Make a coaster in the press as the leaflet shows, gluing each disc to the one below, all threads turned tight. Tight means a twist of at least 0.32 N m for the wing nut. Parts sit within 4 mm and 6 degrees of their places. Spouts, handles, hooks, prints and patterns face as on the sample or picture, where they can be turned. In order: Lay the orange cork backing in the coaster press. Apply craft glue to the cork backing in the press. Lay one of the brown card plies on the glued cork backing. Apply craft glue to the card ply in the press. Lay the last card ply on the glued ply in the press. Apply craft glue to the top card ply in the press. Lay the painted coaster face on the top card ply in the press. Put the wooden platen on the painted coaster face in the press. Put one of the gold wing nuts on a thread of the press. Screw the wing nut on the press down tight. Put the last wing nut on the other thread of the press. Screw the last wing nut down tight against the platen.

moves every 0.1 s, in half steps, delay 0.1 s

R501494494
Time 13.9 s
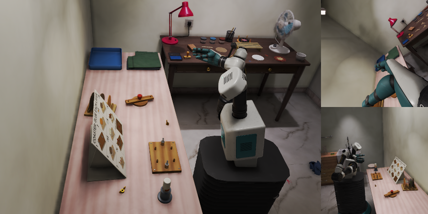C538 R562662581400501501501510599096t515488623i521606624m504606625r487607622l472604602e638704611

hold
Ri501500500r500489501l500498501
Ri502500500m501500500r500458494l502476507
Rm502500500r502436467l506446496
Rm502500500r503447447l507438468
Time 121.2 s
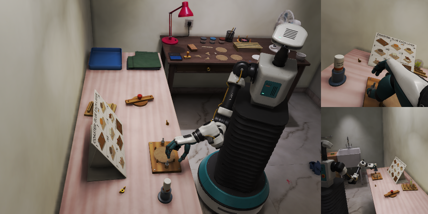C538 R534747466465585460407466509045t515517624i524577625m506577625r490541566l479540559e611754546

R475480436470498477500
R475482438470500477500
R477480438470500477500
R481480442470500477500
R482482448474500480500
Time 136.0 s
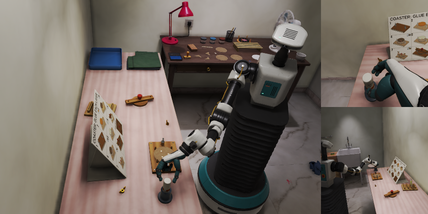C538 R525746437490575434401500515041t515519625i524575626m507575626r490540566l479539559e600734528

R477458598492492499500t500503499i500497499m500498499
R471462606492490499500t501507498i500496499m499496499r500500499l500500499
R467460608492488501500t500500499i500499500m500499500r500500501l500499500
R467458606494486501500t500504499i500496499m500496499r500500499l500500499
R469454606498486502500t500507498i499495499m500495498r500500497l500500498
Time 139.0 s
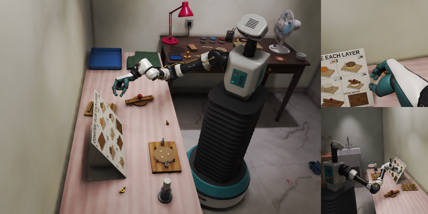C538 R457724562482573434403499526013t515533624i523561625m506561625r490540566l478539559e538730640

R502494498 B500500500
R491498507
R476502522502498498500
R457506538504494496500
R441506551506490497500
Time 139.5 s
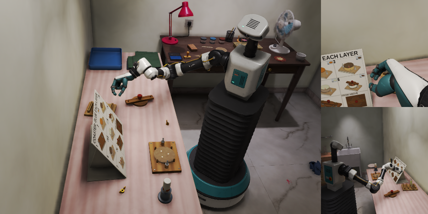C538 R455724563483573434403499525013t515533624i523561625m506561625r490540566l478539559e537729641

R430508564506488497500
R428510572504488498500
R427512580502490500500
R431516584500492502500
R436522585496492502500
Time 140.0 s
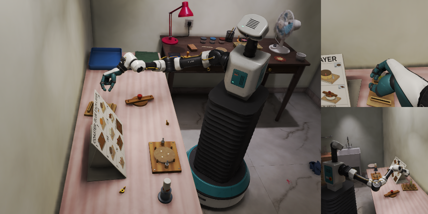C538 R437728580491576436401501515013t515533624i523561625m506561625r490540566l478539559e533719647

R443528583494492503500
R451536578494494505500
R460544565493496507500
R474540542493496507500
R488528523
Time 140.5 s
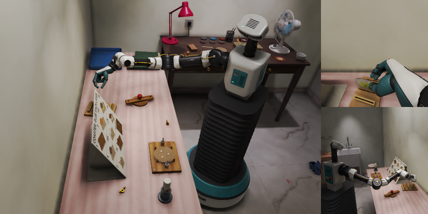C538 R423737598493572431400499509013t515533624i523561625m506561625r490540566l478539559e531714646

R497512510498500502500
R504502504
hold
hold
hold
hold
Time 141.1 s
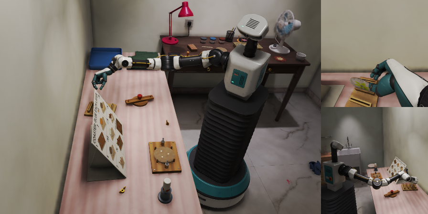C538 R421740600492571430400498509013t515533624i523561625m506561625r490540566l478539559e531714644

hold
R506494501
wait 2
R506498499
R506502495
R505508488
R503512484
R502514482
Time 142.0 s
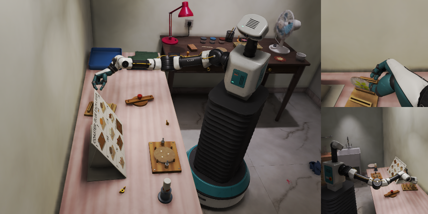C538 R422741599492571430400498509013t515533624i523561625m506561625r490540566l478539559e531715644

R504512482
R504512480
R503512484t500505500i500496500m500495500
R503508488
R505502492i500495500m500495500
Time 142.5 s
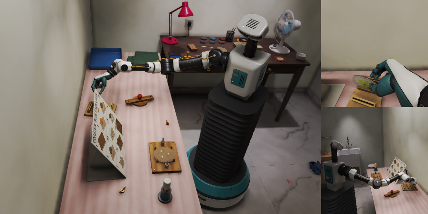C538 R421745594492571430400498509012t515533624i524561625m506560625r490540566l478539559e530718639

R506498497t500504500i500495500m500495500
R506496499t500504500i500495500m500495500
Rt500504500i500495500m500495500
Rt501507498i499497499m499496498
Rt503524489i497490495m499489493r500501498l501500498
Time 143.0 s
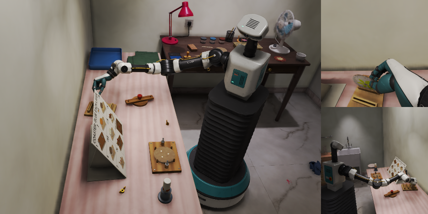C538 R421746593492571430400498509000t515538625i524554626m507554626r490540566l478539559e530719638

Rt505538477i496483490m498483488r500500497
Rt506541474i496480489m498480487l501501497
R504492500i496479489m497479487r500500497
R506486501t507539476r500500497l501500498
R506472501l500500498
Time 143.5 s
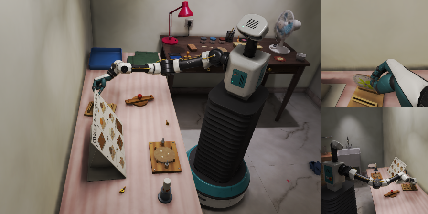C538 R421746593492571430400498509000t515542623i522553625m506553625r490540563l479540556e530719638

R506456501i495480490r500500497l500500498
R508438501500500498500
R514428497501500494500r500501497l500501498
R527424490501504488500
R546430484502510480500
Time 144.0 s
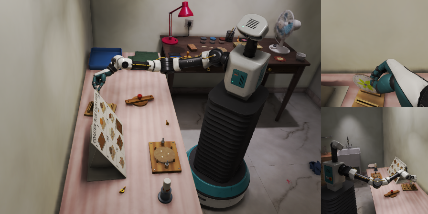C538 R422736593493571430400499509000t516541623i523553625m507552625r490540559l479540554e530715640

R562436477502516472500t505539476i496479489r500501498l500501498
R575442472503520468500
R581448469503524468500
R585454465501528470500
R583460463498532474500r499502499
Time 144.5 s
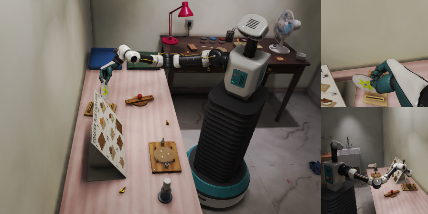C538 R436722587499574432405520523000t516541623i523553625m507553625r490542556l478542551e530712647

R582468461496534476500
R578478459494536479500
R572488456491536485500
R566498457487536489500
R562506459485538493500
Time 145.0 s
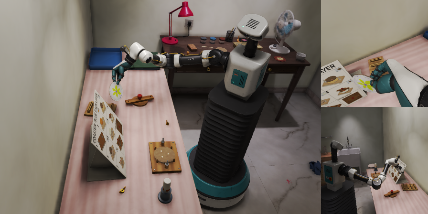C538 R455716578491572431421537548000t516541623i523553625m507553625r489543556l478542551e531713648

R559512465482536494500
R557516469480536496500
R554518475478534498500
R552520476476534500500
R550520482476532500500
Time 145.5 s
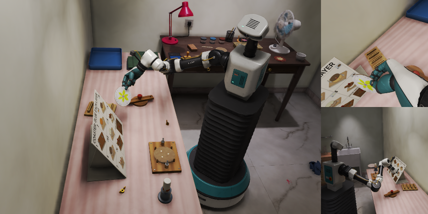C538 R468719570472562427440548564000t516541623i523553625m507553625r489543556l478542551e534722645

R550520484476530500500
R541516487480524500500
R529510492486518499500
R516504495492510499500
hold
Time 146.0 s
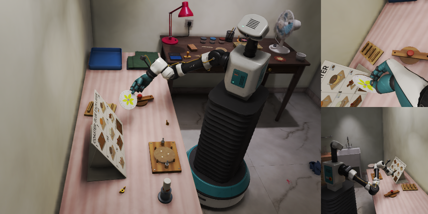C538 R477724567454548425455560566000t516541623i523553625m507553625r489543556l478542551e540732644

hold
hold
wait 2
R502496498
R500496496
hold
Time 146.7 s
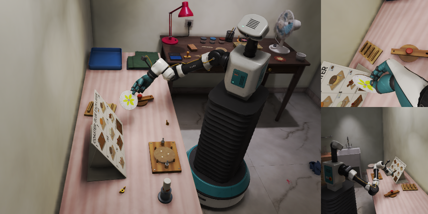C538 R478724567453547425456561566000t516541623i523553625m507553625r489543556l478542551e540733643

hold
hold
hold
B500508500
B499521499
B499535498
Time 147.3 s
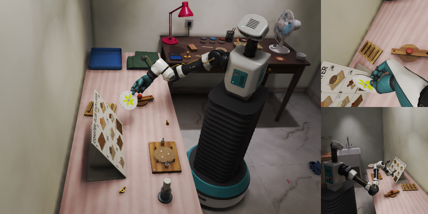C538 R478724566453547425457561566000t516541623i523553625m507553625r489543556l478542551e541734641

B498547498
B498556498
B498561498
B499560498
B498555498
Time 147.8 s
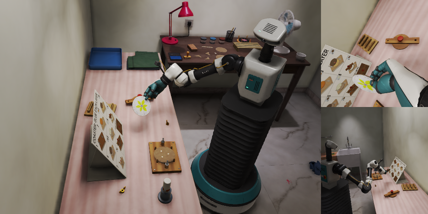C538 R500723552453547426457561566000t516541623i523553625m507553625r489543556l478542551e563734627

B498547498
B499537498
Rt504538477 B500523499
B500509500
hold
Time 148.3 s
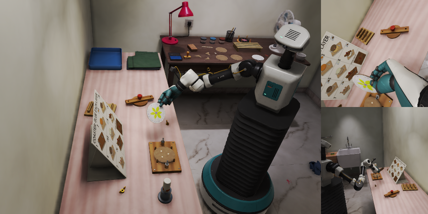C538 R518723540452547426457561567000t515541623i523553625m507553625r489543556l478542551e581733616

hold
hold
hold
hold
hold
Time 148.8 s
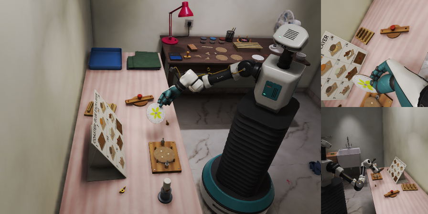C538 R517724540452547426457561567000t515541623i523553625m507553625r489543556l478542551e581734615

hold
hold
hold
hold
R504494498
R504484498e500490502
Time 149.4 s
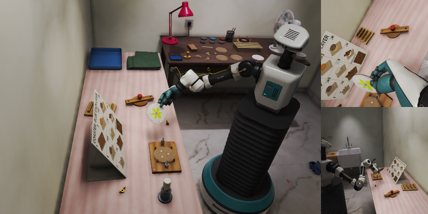C538 R518724540452547426457561567000t515541623i523553625m507553625r489543556l478542551e582734615

R502470500e504480498
R502452500e509468491
R504442500e509462485
R504434498e508460481
R502442498500500500500e508460483
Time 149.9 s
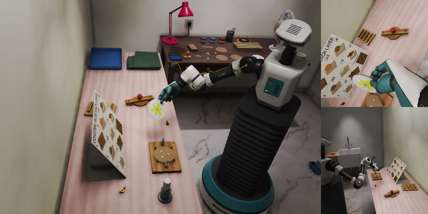C538 R518716540452547426457561566000t515541623i523553625m507553625r489543556l478542551e583729613

R502448496e509462487
R502454498e511462491
R502452498e511460493
R504450498e509458493
R504452498e508458495
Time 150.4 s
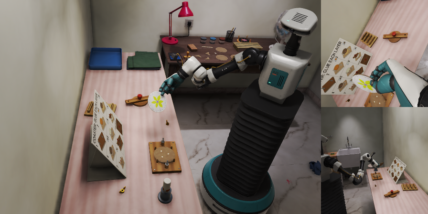C538 R518703540452547426457561566000t515541623i523553625m507553625r489543556l478542551e585720608

R502454498e508458497
R502458498e508458499
R502466500e510460503
R504480498e510472505
hold
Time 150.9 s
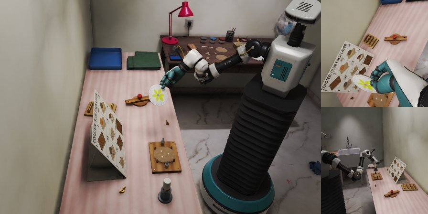C538 R518693540452547426457561566000t515541623i523553625m507553625r489543556l478542551e587710606

hold
hold
hold
R502492500
hold
